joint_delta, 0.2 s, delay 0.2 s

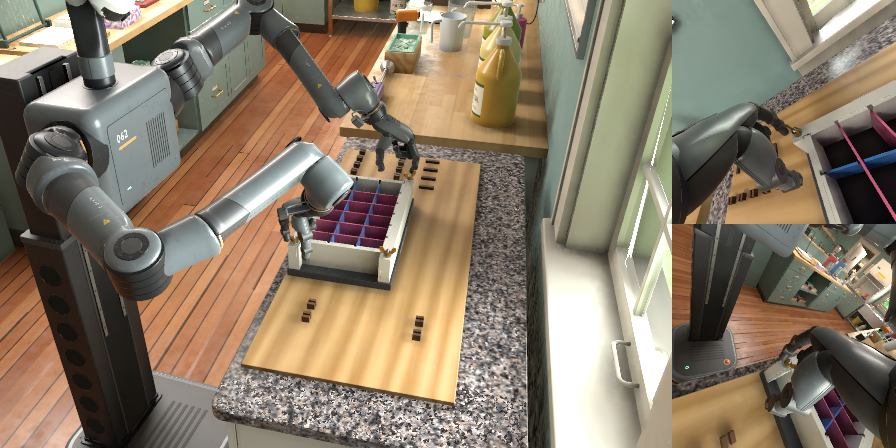R joints 65 44 -52 101 114 -88 -66, 469 -14 114, -1 1 -100, -70 71 1, 38, tips 17 9 124, 27 83 125, 6 44 75, -13 40 67. L joints 102 97 -121 120 54 -45 77, 582 376 114, 1 1 -100, -96 -28 -1, 39, tips 17 -9 124, 27 -85 125, 6 -44 74, -13 -40 67. Torso joints 689. Base. Camera 879 -1020 874, -26 79 -55, 95 31 0

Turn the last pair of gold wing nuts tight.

R504488496499495506510502t500500500i501505500m500500500r500500499 L497477507491502496513501t500500500i501498500m500500500r500500500 B500500500
